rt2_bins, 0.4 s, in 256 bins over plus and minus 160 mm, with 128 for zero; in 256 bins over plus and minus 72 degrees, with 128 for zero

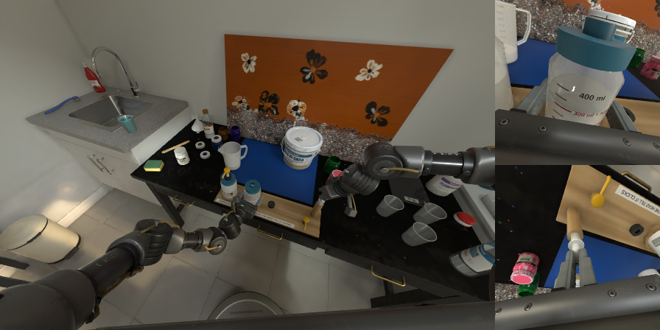R 491 -339 168, 32 7 -94, -21 98 0, 7. L 594 -57 59, 84 -53 -14, -53 -85 0, 79. Base. Head -3 46. Camera 130 -4 747, 69 -4 -72, -5 -100 0

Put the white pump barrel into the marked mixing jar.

0 128 128 140 128 128 128 239 128 128 128 128 128 128 81 128 128 128 128 128
